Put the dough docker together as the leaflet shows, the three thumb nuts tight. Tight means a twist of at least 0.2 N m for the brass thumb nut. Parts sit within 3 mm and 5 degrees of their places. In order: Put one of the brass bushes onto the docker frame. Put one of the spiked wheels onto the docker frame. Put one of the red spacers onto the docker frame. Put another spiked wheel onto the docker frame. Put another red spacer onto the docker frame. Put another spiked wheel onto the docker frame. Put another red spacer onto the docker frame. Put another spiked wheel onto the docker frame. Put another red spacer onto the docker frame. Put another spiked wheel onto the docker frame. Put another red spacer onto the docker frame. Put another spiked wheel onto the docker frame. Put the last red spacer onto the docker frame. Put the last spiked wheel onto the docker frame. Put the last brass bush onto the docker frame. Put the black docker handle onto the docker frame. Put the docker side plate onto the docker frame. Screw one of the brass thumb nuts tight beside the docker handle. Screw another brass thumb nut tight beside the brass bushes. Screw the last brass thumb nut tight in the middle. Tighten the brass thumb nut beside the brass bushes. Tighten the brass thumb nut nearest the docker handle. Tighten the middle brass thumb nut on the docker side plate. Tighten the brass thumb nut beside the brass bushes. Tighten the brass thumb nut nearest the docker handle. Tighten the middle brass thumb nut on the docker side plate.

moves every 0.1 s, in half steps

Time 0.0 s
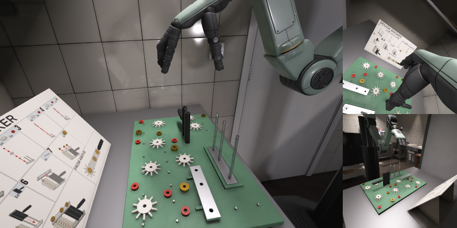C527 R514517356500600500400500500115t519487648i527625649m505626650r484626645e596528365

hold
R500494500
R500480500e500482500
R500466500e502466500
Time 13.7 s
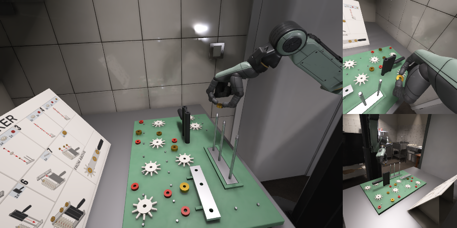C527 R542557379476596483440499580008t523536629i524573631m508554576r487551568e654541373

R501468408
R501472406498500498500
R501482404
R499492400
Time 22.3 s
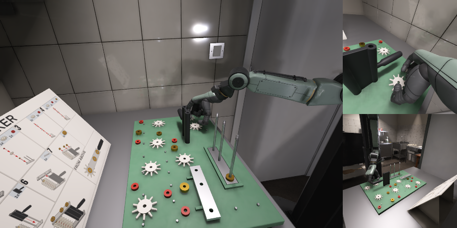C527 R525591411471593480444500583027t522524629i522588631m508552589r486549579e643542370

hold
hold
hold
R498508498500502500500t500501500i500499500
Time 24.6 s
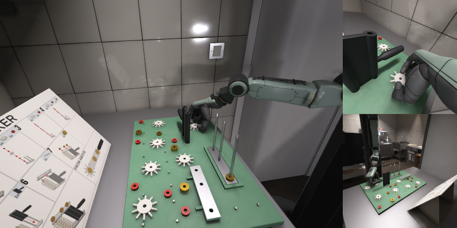C527 R525597411470593481446500584016t522531629i523579631m508552587r486549577e643542370

Rt500506498i501493498m500500496r500500497
Rm500500496r500500497
Rm500500496r500500497
R500498500m500500496r500501497
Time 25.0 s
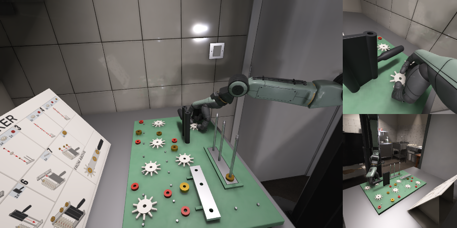C527 R525597411470593481446500584015t523531629i523579631m508552582r486549573e643542370

R500484500m500500496r500501497
R500466496
R504446480m500501497r500501497
R508430462500498500500
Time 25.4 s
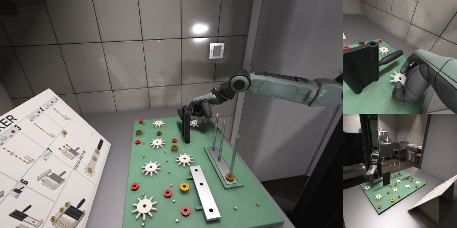C527 R525590409470593481446500584016t523531629i523579631m508552578r486550570e644542370

R512420448
R514418440500496500500m500501499r500501498
R514418436
R512418436498496500500
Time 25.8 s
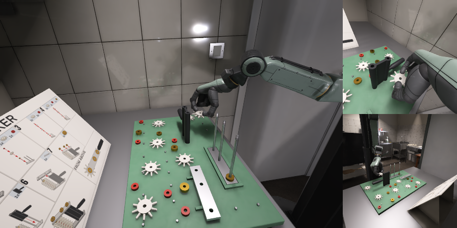C527 R528572397470593481445499583016t523531629i523579631m508554576r486551567e648542370

R514422432498494498500
R516426428
R516432420498496500500
R517440416498494500500
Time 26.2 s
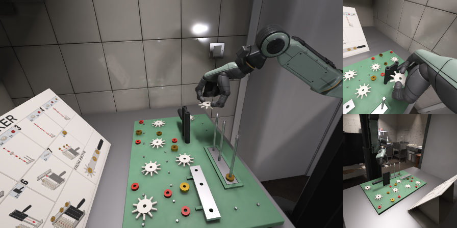C527 R532556381470593480442499582016t523531629i523579631m508554576r486551567e647542372

R519452410
R521466404498496498500
R521482400498494498500
R521496402
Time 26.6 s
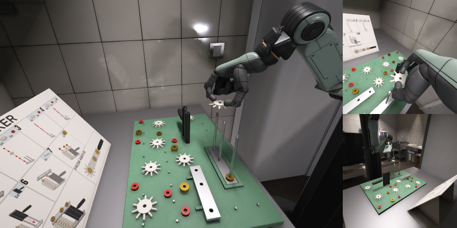C527 R537548361471593479440499580016t523531629i523579631m508554576r486551567e644542373

R519504414
R516510430498496500500
R510516454
R506518476
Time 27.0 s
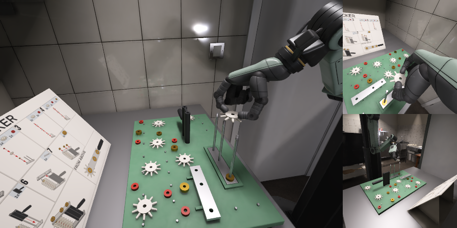C527 R540550347471593478439499579016t523531629i523579631m508554576r486551567e643542374

R502512488
R500508494500498498500
hold
hold
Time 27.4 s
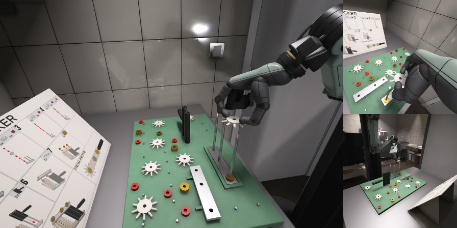C527 R540552344472593478438500579016t523531629i523579631m508554576r486551567e643542374

hold
R500502494
R500504486
R500508478
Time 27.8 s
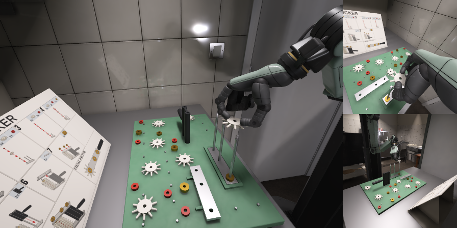C527 R540553342472593478438500579016t523531629i523579631m508554576r486551567e642542374

R500510474
R500510474
R502508476
R502506482
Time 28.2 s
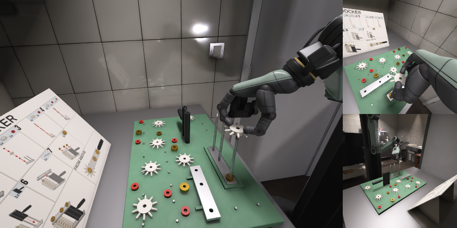C527 R541555337472593478438500579016t523531629i523579631m508554576r486551567e641542373

R500504488
R498506494
R498508498
R500510500
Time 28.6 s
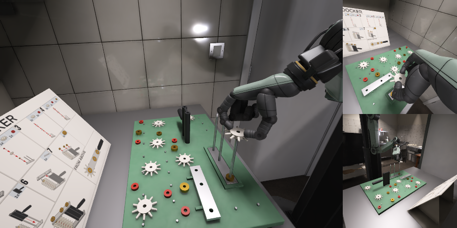C527 R540556336472593478438500579016t523531629i523579631m508554576r486551567e640542373

R502510502
R502508500
R500502500
hold
hold
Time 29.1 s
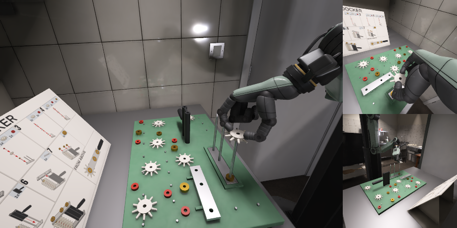C527 R540558336472593478438500578016t523531629i523579631m508554576r486551567e641542373

R500518500
R500532500
R500522500
hold
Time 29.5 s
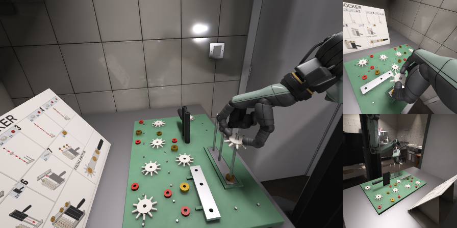C527 R540562336472594478438500579016t523531629i523579631m508554576r486551567e643542374

R500500500
hold
R500506500
R500532500
R500562500
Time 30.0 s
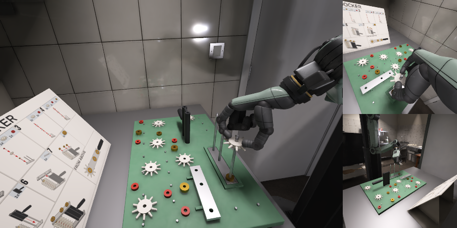C527 R540565336472593478438500579016t522531629i523579631m508554576r486551567e643542375

R500586500
R502596502
R502588502
R500574500
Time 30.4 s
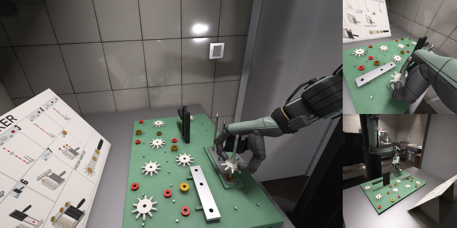C527 R540582336472594478438500579016t522531629i523579631m508554576r486551567e647542378

R500556500
R500538500
R500518500
hold
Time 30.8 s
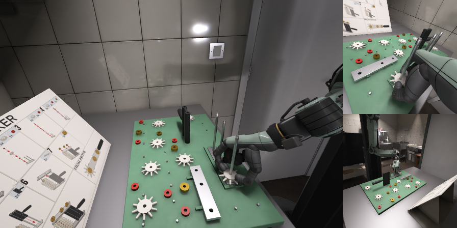C527 R540593336472593478438500579016t522531629i523579631m508554576r486551567e648542378

hold
R500500500t500503499i501496499
R500498500t500500499i500499500
Rt500499500i500501500
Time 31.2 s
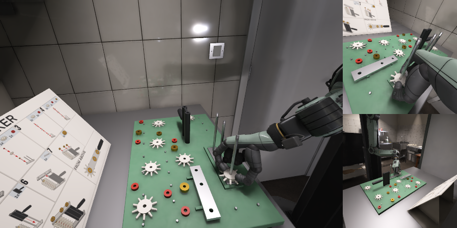C527 R540593336472593478438500579017t522531629i523579631m508554576r486551567e648542378

R500492500
R500472500t500498501i500502500
R500448500t500497500i499505500m500499505r500498505
R500424500t500498499i499504499m500498509r500497507
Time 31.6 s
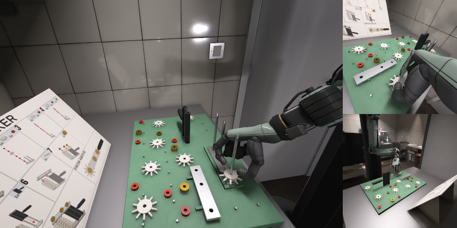C527 R541585336472593478438500579021t522528629i523583631m508553579r486550570e648542378

R500404500t500500499m500498509r500498509
R500394500m500500507r500499507
R500396500m500501505r500500505
R498408500
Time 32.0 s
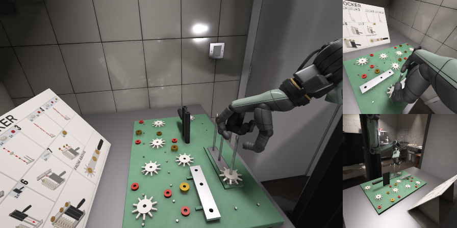C527 R541565336472593478438500578021t522529629i522584630m508552588r486548578e644542375

R492426504
R474454516500502500500m500500501r500500501
R454482528
R434508540502502498500
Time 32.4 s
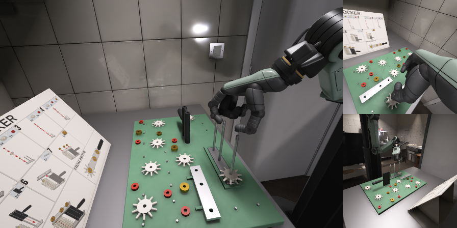C527 R535554339472593478439500579021t522529629i522584630m508553589r486548580e638542371

R420526552502504498500
R416536555502504500500
R418540554502504500500
R418542554502506500500
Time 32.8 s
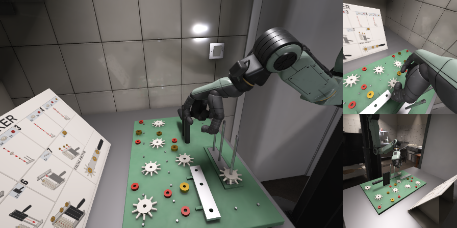C527 R515562352474594479441501581021t522529629i522584630m508553590r486548580e629542368

R416542553502506500500
R416542553502506500500
R416544553502506500500
R418544554502506500500
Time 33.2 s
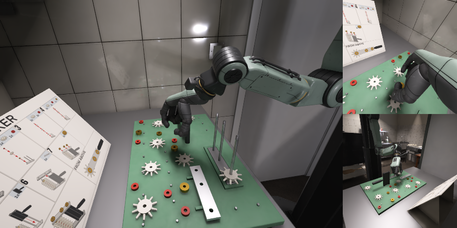C527 R497572364474595481444501583021t522529629i522584630m508553590r486548580e616540367

R418544554502504500500
R418544552502504500500
R418542552502506500500
R420542552504506500500
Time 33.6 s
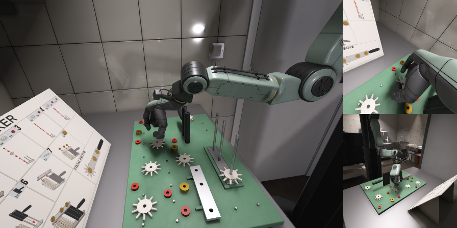C527 R479581376475595483447501585021t522529629i522584630m508553590r486548580e600535368

R422544550
R432544544502502500500
R444542536500504500500
R462540524
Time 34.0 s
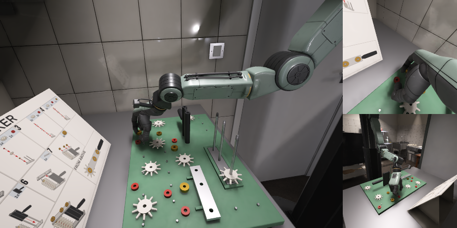C527 R465591385476596484449501586021t522529629i522584630m508553590r486548580e585527371

R480536510
R494522502502500502500
hold
R502500498
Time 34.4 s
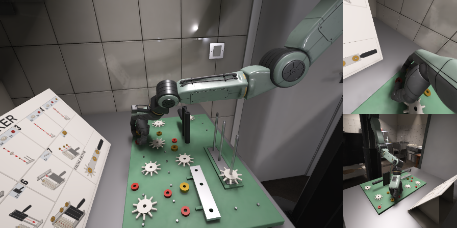C527 R463594386475596485449500586021t522529629i522584630m508553590r486548580e581524371

hold
R500502500t500501500i500499500
R500508500t500504500i501495500
R502516500t500502500i500498500m500500499
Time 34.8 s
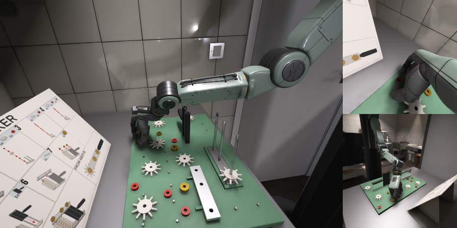C527 R463596386475596485449500586017t522531629i523582630m508553590r486548580e581524371

R502518500t500499500m499500500
R500514500t500502500i500499500m500500501
R500510500t500500499i500497499m500500499r500500499
R500508500t500499500i500499500m501500500r500500501
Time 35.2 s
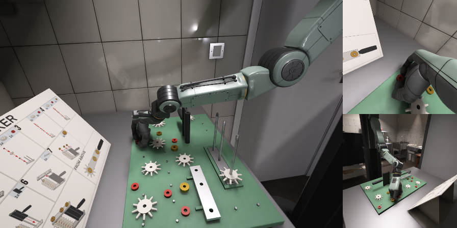C527 R463599386475596485449500586016t522531628i523580630m508553589r486548579e580524371

Rt500499500r500500501
Rt500502500i500498500m500500499r500500499
Rt501505499i501496499m500500496r500500496
Rt501506498i501495498
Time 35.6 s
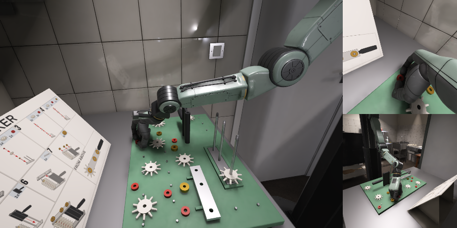C527 R463599386475596485449500586013t522533628i523578630m508553588r486548578e580524371

Rt500500501i500501501m500500502r500500501
R500502500r500500503
R500504500
hold
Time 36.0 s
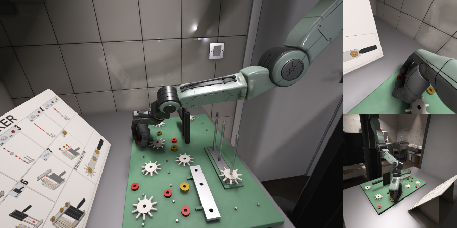C527 R463599386475596485449500586012t523534628i523579630m508552589r486548579e580523371

Ri499502500
Rt499498500
hold
Rt500500501i500499501
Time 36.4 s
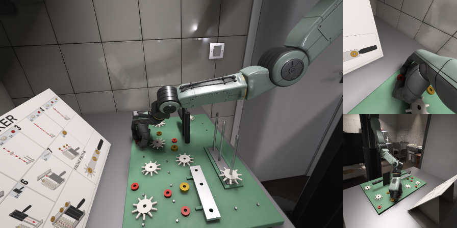C527 R463599386475596485449500586013t522534628i523580630m508553589r486548580e580523371

R502500498t500503501i501496501
R502496498
Rt500504500i501495500
Ri500494500
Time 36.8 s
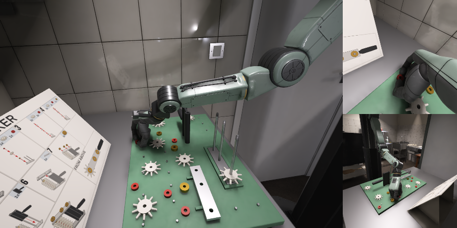C527 R463599385475596485449500586008t522537629i524575631m508553589r486548580e580524371

hold
Rt500499499i500498499r500500499
Rt500501498i500498497m500500496r500500497
Rr500500496
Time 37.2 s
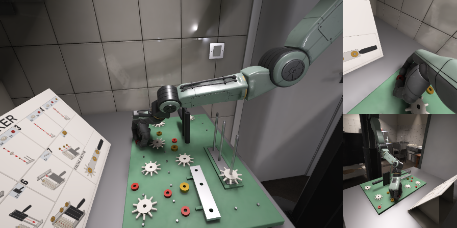C527 R463599385475596485449500586008t522536629i524573631m508553588r486548578e580524371

Rt501505499i501496499m500500496
Rm500500496r500500497
Rt500503499m500500496r500500497
Rm500500496r500500497
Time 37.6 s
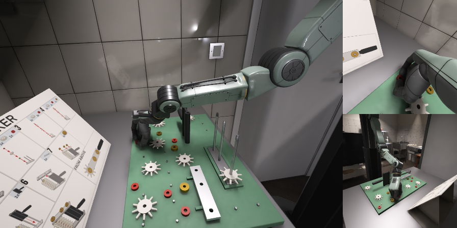C527 R463599385475596485449500586006t522537628i524572631m508553582r486548574e580524371

Rm500500496r500501497
Rr500501497
hold
R500498500m500501499r500501498
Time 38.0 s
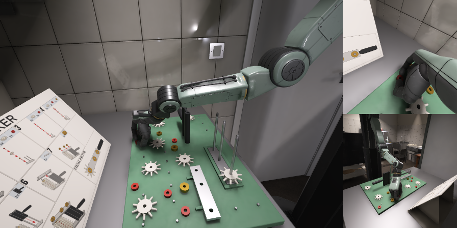C527 R463599385475596485449500586006t522537628i524572631m508553579r486549570e580524371

R502484500
R504468498
R522458488t501504499r500501500
R544456476
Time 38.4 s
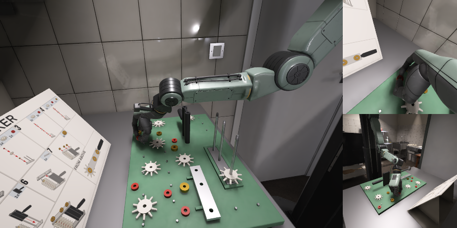C527 R465593384475596485449500586006t522537628i524572631m508554578r486550569e584526371

R560454464
R570452458500498500500
R576454454
R580454452500496498500
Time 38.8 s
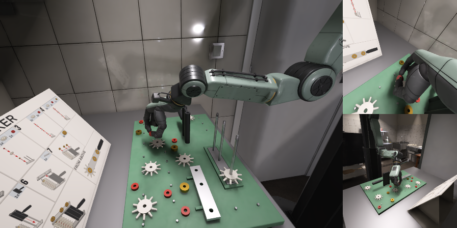C527 R480582376474595485448499586006t522538629i524572631m508554578r486551569e600534368

R582454452
R584454451
R584454451500496498500
R584454451
